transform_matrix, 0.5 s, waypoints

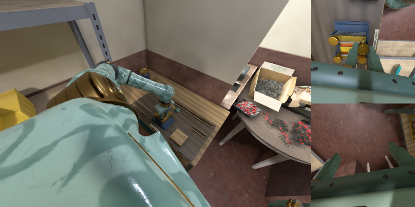R 371 -187 1086, 0 -1 -100, 0 100 -1, 110. L 319 401 965, 0 1 -100, -100 -7 0, 23. Base. Head 60 48. Camera 63 68 1547, 34 58 -74, 86 -51 0
right matrix: -1.000 -0.001 0.003 0.371 -0.001 1.000 -0.006 -0.187 -0.003 -0.006 -1.000 1.086; gripper: 0.110
left matrix: 0.069 -0.998 0.001 0.319 -0.998 -0.069 0.007 0.401 -0.006 -0.001 -1.000 0.965; gripper: 0.023
base: 0.000 0.000 0.000
head: 1.039 0.835

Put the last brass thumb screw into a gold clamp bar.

right matrix: -1.000 -0.001 0.003 0.371 -0.001 1.000 -0.005 -0.187 -0.003 -0.005 -1.000 1.086
left matrix: 0.069 -0.998 0.001 0.319 -0.998 -0.069 0.003 0.401 -0.003 -0.002 -1.000 0.952; gripper: 0.000
head: 1.038 0.835
